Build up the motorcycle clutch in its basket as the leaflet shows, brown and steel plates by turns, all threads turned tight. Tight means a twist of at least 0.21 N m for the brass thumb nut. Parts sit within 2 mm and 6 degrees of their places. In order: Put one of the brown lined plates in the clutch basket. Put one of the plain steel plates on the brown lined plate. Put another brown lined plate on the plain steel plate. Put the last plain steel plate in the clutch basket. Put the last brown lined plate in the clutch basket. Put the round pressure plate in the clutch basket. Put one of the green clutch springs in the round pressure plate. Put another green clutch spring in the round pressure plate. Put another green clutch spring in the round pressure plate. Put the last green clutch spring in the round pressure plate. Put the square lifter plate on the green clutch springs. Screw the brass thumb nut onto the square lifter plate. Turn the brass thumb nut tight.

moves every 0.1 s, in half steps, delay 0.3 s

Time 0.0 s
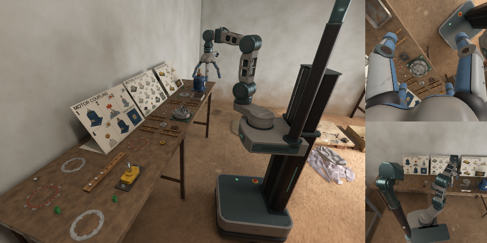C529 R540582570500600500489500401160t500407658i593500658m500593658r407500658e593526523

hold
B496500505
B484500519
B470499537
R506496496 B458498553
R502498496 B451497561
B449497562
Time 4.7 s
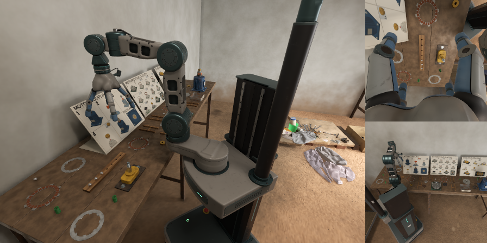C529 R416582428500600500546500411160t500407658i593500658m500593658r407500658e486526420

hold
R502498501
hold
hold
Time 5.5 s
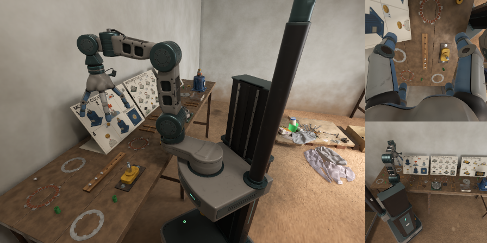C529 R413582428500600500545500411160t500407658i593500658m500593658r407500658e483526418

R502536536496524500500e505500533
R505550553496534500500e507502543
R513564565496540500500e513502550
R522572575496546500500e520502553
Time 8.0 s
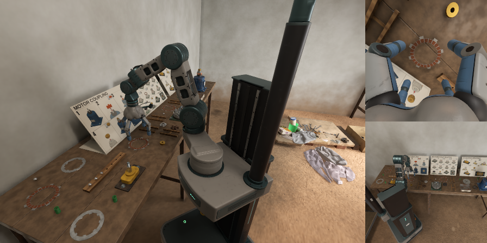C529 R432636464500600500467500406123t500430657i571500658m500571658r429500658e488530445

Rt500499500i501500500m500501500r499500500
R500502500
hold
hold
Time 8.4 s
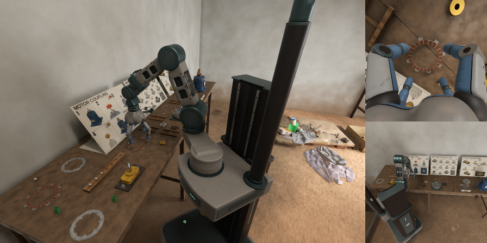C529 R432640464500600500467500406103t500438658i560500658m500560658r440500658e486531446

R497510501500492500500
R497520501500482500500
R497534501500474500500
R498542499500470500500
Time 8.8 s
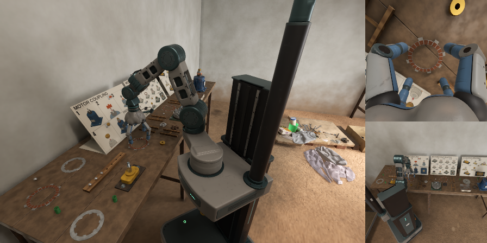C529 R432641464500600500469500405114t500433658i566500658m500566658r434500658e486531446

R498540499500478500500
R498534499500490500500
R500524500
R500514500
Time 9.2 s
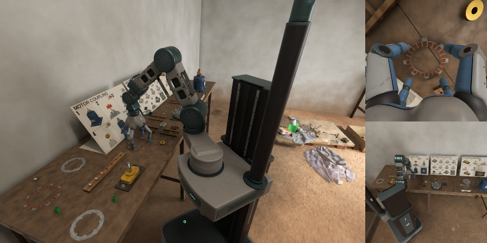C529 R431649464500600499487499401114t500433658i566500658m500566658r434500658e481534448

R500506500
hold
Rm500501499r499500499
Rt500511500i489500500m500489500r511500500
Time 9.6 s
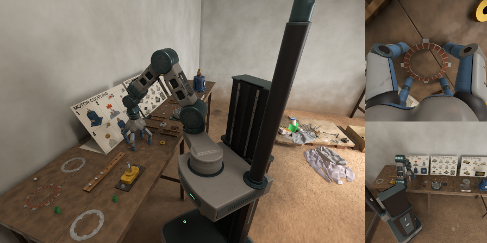C529 R431652464500600500488500401114t500433658i566500658m500566658r434500658e479535448

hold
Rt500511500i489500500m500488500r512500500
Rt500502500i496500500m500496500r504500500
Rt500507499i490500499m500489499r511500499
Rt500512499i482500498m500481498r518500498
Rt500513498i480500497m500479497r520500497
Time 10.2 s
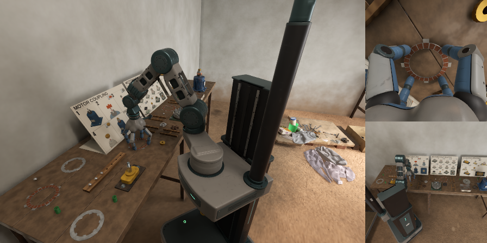C529 R431652465500600500488500401100t500440657i560500658m500559658r441500658e479535448

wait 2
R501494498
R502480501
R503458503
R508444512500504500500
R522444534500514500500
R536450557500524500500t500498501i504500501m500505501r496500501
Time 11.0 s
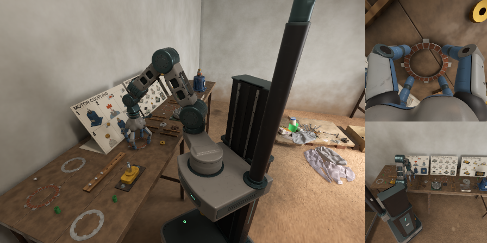C529 R432648465500600499488499401100t500440657i560500658m500559658r441500658e482534447

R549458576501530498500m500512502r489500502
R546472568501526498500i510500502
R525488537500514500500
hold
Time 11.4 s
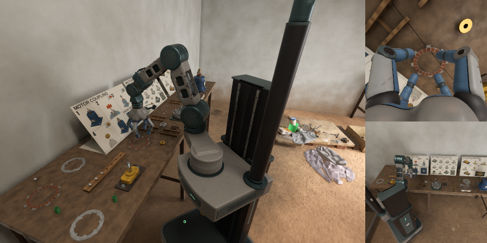C529 R438637476500600500474500404082t500448657i549500657m500549657r451500657e492531449

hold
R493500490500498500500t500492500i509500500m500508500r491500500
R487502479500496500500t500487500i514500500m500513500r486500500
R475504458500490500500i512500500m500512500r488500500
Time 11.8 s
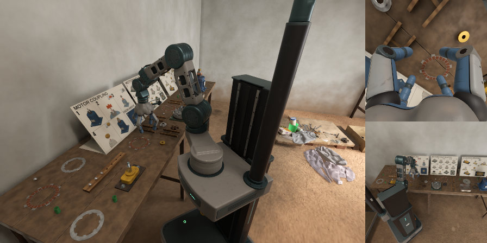C529 R442635480500600500468500405088t500446657i553500658m500553657r447500657e494530450

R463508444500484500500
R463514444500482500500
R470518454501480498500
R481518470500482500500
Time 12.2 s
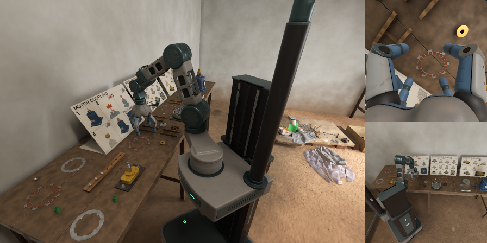C529 R437636473500600500474500403112t500434657i566500658m500565658r435500658e491530447

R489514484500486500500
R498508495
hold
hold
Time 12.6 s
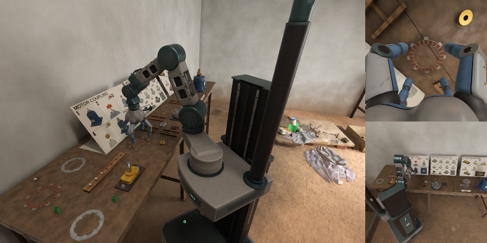C529 R432640466500600500487500401114t500434657i566500658m500566658r434500658e486531446

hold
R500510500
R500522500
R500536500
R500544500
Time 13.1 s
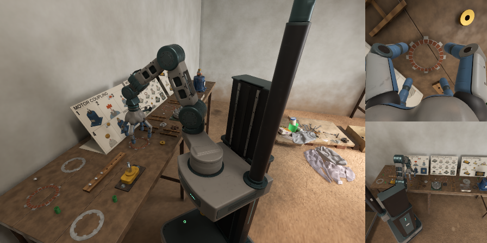C529 R432640465500600500487500401114t500434657i566500658m500566658r434500658e485531446

R500542500
R500532500
R500522500
R500514500
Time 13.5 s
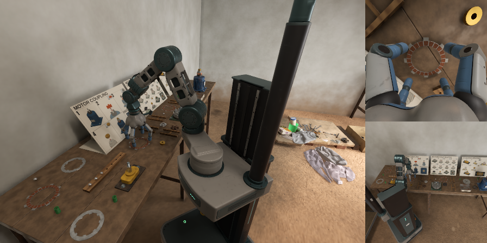C529 R432648466501600500487500401114t500434657i566500658m500566658r434500658e480534448

hold
hold
Rt500506500i495500500m500494500r506500500
Rt500512500i488500500m500488500r512500500
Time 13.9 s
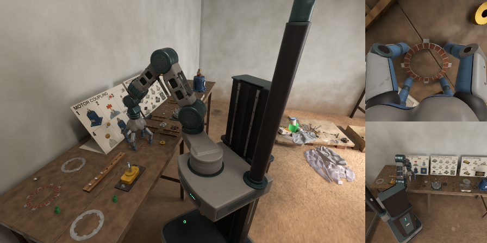C529 R432652466500600500487500401114t500434657i567500658m500566658r434500657e479535448

Rt500512500m500488500r512500500
Rt500505500i490500500m500495500r505500500
Rt500500501i500500499m500499500
Rt500505500i493500500m500492500r508500500
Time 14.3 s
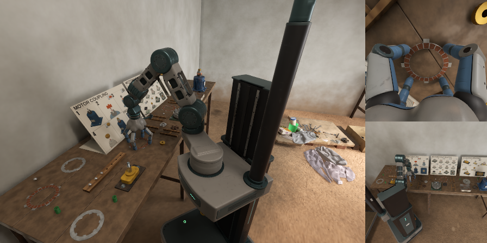C529 R432652466500600500487500401100t500441657i560500658m500560657r441500657e479535448

Rt500510499i485500499m500484499r516500499
Rt500515498i478500497m500478497r522500497
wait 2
R501494498
R503480499
R503460503500502500500
R508446512500504500500
R520444533500514500500
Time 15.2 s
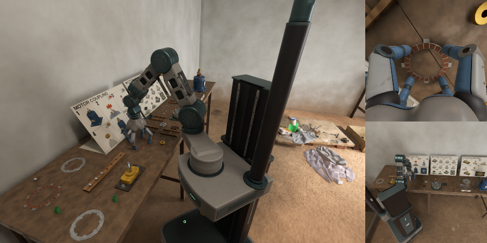C529 R432651465500600500487500401100t500441658i560500657m500560658r441500658e480534448

R535448555500524500500
R548456574500530500500
R556466586500532500500
R560472592500534500500
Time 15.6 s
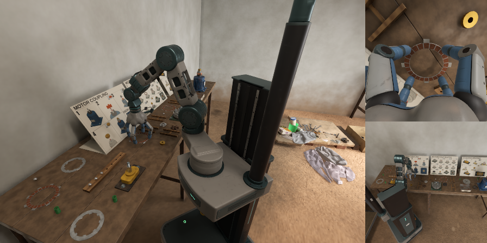C529 R435640470500600500480500402100t500441658i560500657m500560658r441500658e489531447

R563476591500532500500e536504531
R563478589501530498500e534506532
R563480589501528498500
R563484589500526500500
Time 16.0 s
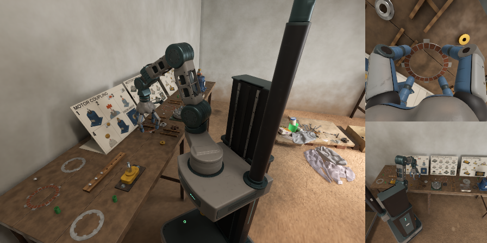C529 R447633488499600500457500409100t500441658i560500657m500560658r441500658e498530452

R565486590500526500500
R570486590500526500500
R569486587502526501500
R570488585503528499500
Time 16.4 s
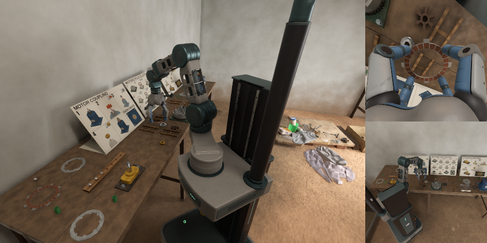C529 R461629508500600500440500420100t500441658i560500657m500560658r441500658e503532460

R570490585501528498500
R569490587500528500500
R569492587502526501500
R564492578503524499500
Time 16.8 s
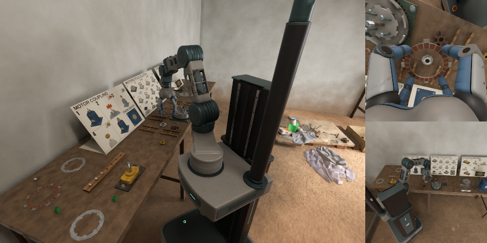C529 R475626526500600500425500434100t500441658i560500657m500560658r441500658e507535469

R555494568501522498500
R544498554500518500500
R533504543502514501500
R520516524
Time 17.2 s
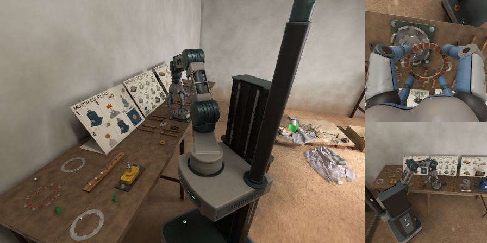C529 R489624544500600500414500449100t500441658i560500657m500560658r441500658e511541479

R507528510
R501530503501502498500
R499522502
R498510499500500500500
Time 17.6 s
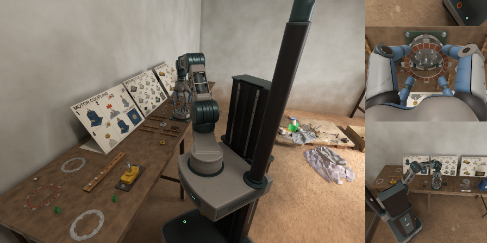C529 R495627552500600500410500456100t500441658i560500657m500560658r441500658e512545484

hold
hold
hold
R500500500
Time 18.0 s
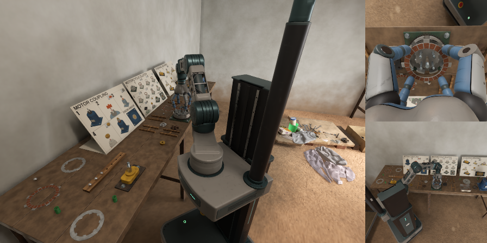C529 R495631552500600500410500456100t500441658i560500657m500560658r441500658e512546484

R500502500
R498506499
R497508497
R497508497
R498508499
R500508500e505504502
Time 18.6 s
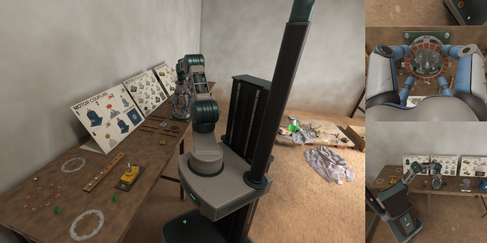C529 R495631552500600500410500456100t500441658i560500657m500560658r441500658e511546484

R500510500e508504501
R502510501
R500510500
R498510499
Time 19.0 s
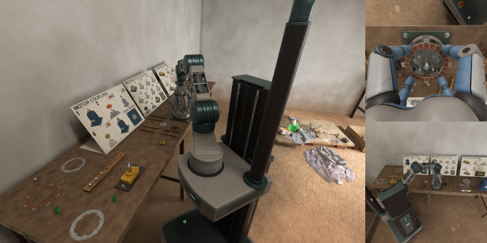C529 R495633551500600500410500456100t500441658i560500657m500560658r441500658e512546485

R501510498
R500510500
R500510500
R500510500
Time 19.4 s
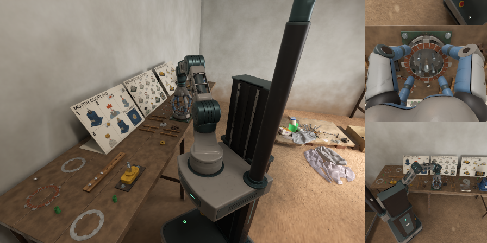C529 R495636551500600500410500456100t500441658i560500657m500560658r441500658e512547486

R500512500
R500512500
R501510498
R501510498
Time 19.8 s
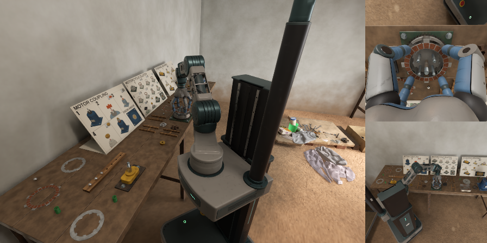C529 R495638552500600500410500456100t500441658i560500657m500560658r441500658e512548486

R500510500
R500510500
R500510500
R500510500
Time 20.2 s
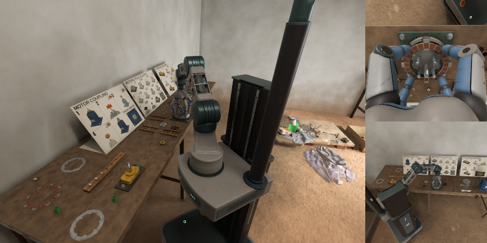C529 R495640551500600500410500456100t500441658i560500657m500560658r441500658e512548487

R500510500
R500510500
R500510500
R500512500
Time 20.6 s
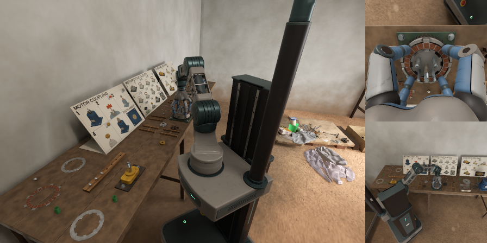C529 R495643551500600500410500456100t500441658i560500657m500560658r441500658e512549487

R500514500
R500514500
R499512502500500500500
hold
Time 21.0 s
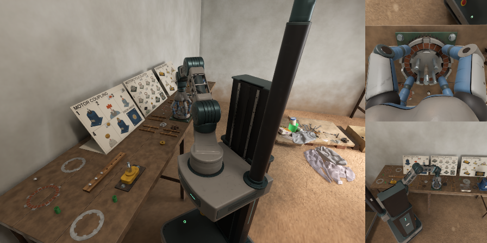C529 R495644551500600500410500456100t500441658i560500657m500560658r441500658e511550488

hold
R500500500
hold
hold
hold
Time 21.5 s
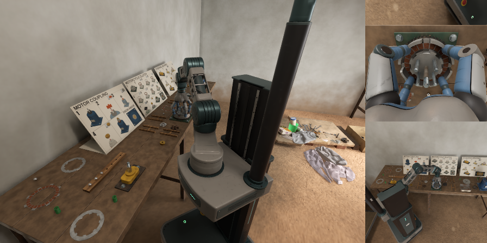C529 R495645551500600500410500456100t500441658i560500657m500560658r441500658e511550488

Rt500513498i480500497m500480497r520500497
Rt500508499i487500499m500487499r512500499
Rt500499500i498500500m500498500r501500500
Rt500496500i503500500m500504500r495500500
Rt500495500i504500500
Rt500495500m500505500r494500500
Rt500496500i505500500m500505500r494500500
Rt500497500r495500500
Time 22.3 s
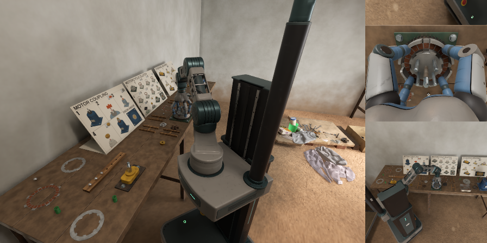C529 R495645551500600500410500456103t500439657i561500657m500560658r440500658e511550488

R499498502t500494500i507500500m500507500r493500500
R499492502i507500500m500507500r493500500
R500476500t500496500i506500500m500506500
R500454500i503500500r499500500
R501444498t500506500i490500500m500491500r510500500
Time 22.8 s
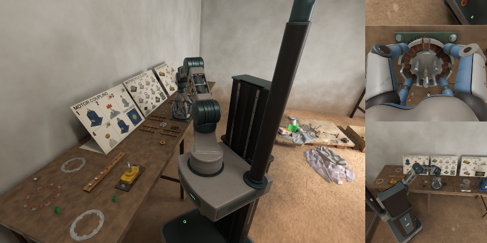C529 R495645551500600500410500456114t500433658i566500657m500566658r433500658e511550488

R497448497t500512500i481500500m500481500r518500500
R489460486t500505500i495500500m500496500r504500500
R477472468500498500500t500504500i498500500m500498500r502500500
R463480449500496500500
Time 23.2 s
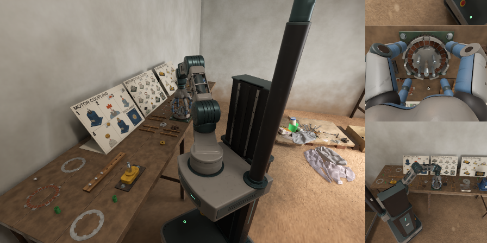C529 R495636551500600500410500456113t500434658i565500658m500566658r435500658e512546485

R452482431500496500500
R441482420498496499500
R438482412498494499500
R435484410498494499500
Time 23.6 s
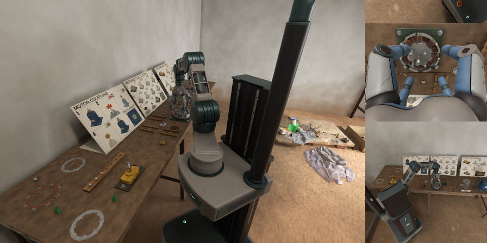C529 R489630543500600501411500455102t500440658i560500658m500560658r440500658e510539477

R435486410498496499500e489476445
R435488410498496499500
R438488412497496501500
R435490410497494501500
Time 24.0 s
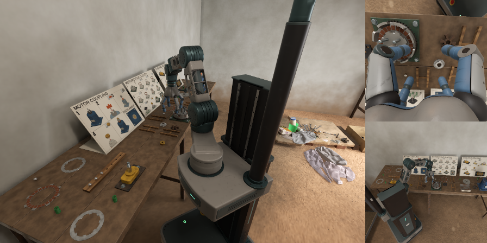C529 R476626525500600501413501452101t500440658i560500658m500560658r440500658e506533464

R432492411
R434494412500496500500
R434494412500496500500
R434494412498496499500
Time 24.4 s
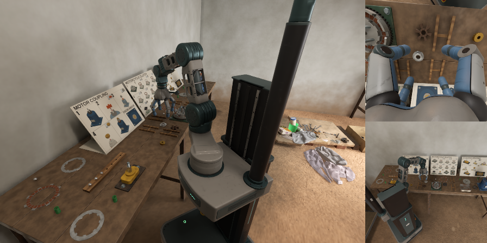C529 R462624506500600500414500449101t500440658i560500658m500560658r440500658e503529453

R434496412497496501500
R432498411497496501500
R434500412500496500500
R431500413500496500500e469500480
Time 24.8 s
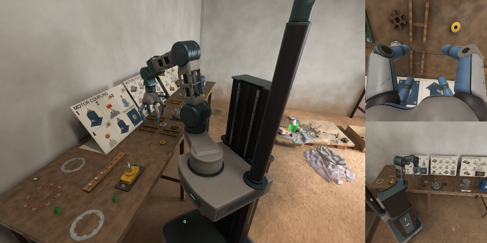C529 R448623487500600501415501447101t500440658i560500658m500560658r440500658e499527445

R431500413498494499500
R433500414497494501500
R430500415499494502500
R429500414
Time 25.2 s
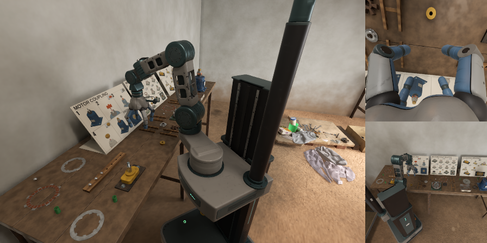C529 R434623468500600501417501444101t500440658i560500658m500560658r440500658e492527440

R428502416500496500500
R427504418500494500500
R425508421500494500500
R421510426499494502500
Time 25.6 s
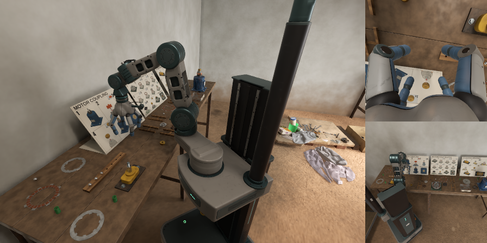C529 R419623450500600501419500442101t500440658i560500658m500560658r440500658e482528434

R415512430
R411516439
R405522447
R402526459
